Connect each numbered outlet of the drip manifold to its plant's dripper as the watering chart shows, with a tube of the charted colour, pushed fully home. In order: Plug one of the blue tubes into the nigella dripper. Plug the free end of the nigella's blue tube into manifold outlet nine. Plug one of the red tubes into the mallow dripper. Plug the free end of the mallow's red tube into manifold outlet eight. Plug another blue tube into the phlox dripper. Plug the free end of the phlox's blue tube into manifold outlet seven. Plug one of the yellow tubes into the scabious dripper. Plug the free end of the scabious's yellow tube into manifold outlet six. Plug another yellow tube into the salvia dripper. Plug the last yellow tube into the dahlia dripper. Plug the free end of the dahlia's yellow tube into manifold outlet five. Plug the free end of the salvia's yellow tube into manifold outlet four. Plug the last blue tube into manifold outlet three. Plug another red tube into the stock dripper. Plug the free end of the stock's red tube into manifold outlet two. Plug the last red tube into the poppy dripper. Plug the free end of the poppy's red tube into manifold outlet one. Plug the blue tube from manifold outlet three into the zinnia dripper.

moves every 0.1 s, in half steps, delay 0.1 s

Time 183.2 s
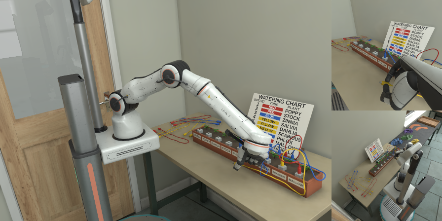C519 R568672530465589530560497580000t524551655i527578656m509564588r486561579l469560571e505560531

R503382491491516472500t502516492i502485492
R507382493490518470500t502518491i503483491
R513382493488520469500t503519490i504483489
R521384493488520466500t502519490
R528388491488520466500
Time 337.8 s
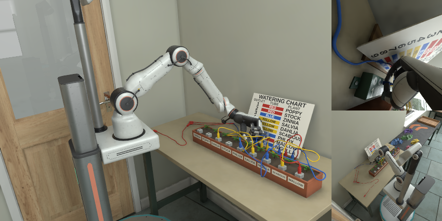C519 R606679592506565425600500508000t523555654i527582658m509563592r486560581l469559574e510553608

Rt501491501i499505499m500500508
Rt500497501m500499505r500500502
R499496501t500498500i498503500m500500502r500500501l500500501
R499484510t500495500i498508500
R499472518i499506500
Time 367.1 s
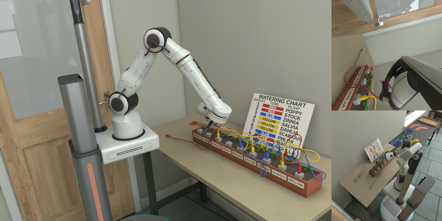C519 R552642596539567563440466573000t528551655i527578657m509564589r485561579l468560572e490527557

R563558461477492464500
R549554475484496473500
R536544482488498483500
R520524491493500490500
R507506498
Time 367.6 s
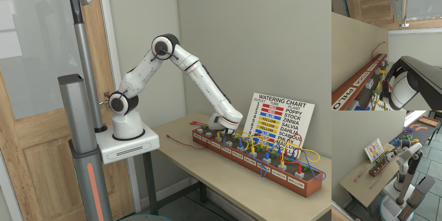C519 R568656586553562557429497570000t528551655i527578657m509564589r485561579l468560572e498535553

R500500500
Rt502515492i501488493m500500499l501500500
R497498500497500500500t502510495i501492496m500500498r500501499l501500499
Rt501509496i501494497m500500499
Rl501500500
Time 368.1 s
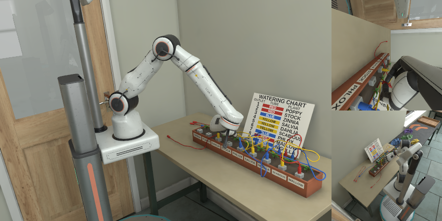C519 R569657585555562556429499570000t527551655i526578657m509564589r485561579l468560572e498535554

Rm500500501
hold
hold
R499500501
R499500504
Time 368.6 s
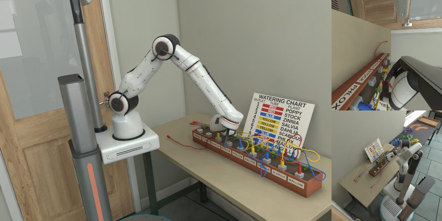C519 R569657585554563556429500570000t527551655i526579657m509564588r485562578l468560572e498534554

hold
hold
hold
R500508500t501508496r500500501
R503516503i501494497
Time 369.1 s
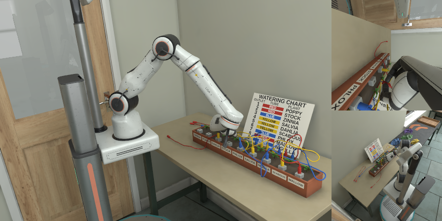C519 R569657586554563556429500570000t527551655i526579657m509564588r485562579l468560572e498535554

R507520504t500507496i501495497
R506520503
R501518501i501495498
R499512501
R499506504t501506497
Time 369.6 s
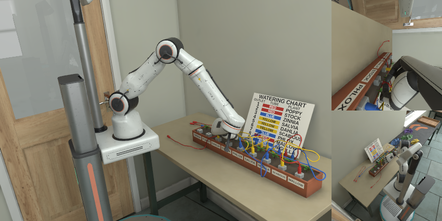C519 R571663586554563556429500570000t527551655i526579657m509564588r486562579l469560572e501538553

hold
hold
R497502500
R496502499
R493502496t501508496i501494497
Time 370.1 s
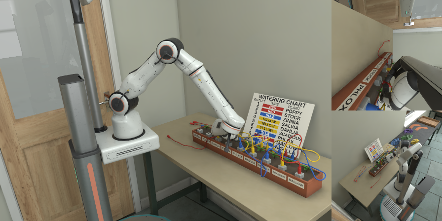C519 R571664587554563556429500570000t526551654i526579657m509564588r486562579l469560572e502539553

R490502496t501509495i501492496
R490502496t502510495i502491495
R490502493t502512494i502490494
R490504493t502513494i502489494
Ri502488493
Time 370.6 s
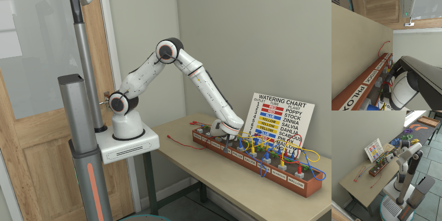C519 R569664585555563556429500570000t525551654i526579657m509564588r486562579l469560572e501538553

Rt503513493
hold
hold
hold
hold
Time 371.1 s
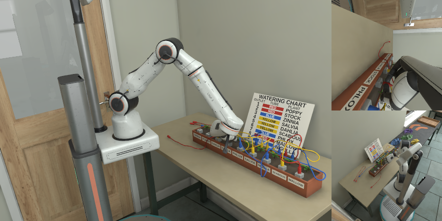C519 R569664585555563556429500570000t525552654i526579657m509564588r486562579l469560572e501538552

hold
hold
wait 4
R494500500t504516492i503486492m500500501r500499500l501499501
Rt505524486i505478486
R496506499t505526485i505476485
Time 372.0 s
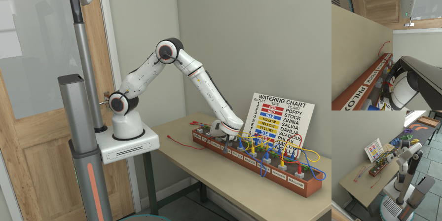C519 R569664585555563556429500570000t525552654i526579657m509564588r486562579l469560572e501538552

R496510499t505528484i505475484
R496512499
R496514499i506474483r500501499l500501500
R496514496
R496512496
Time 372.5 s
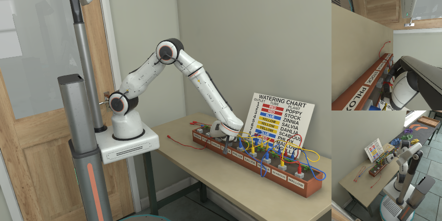C519 R569665585555563556429500570000t524553654i526579657m509564589r486561580l469559573e502539552

R494508497
R493508499
hold
R492510500500500500500
R494510500
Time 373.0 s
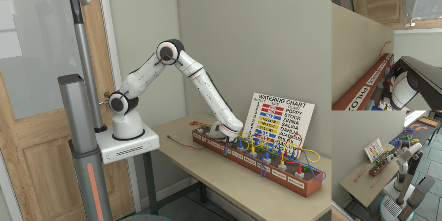C519 R569666585555563556429500570000t524553654i526580658m509564589r486562579l468560572e502540552

Rt504526484i506473481l501500500
R494506500
R494502500
R494500500
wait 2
R496500499t502514493i503485492
Rt499500500i500499500
Rt500499500i500501500
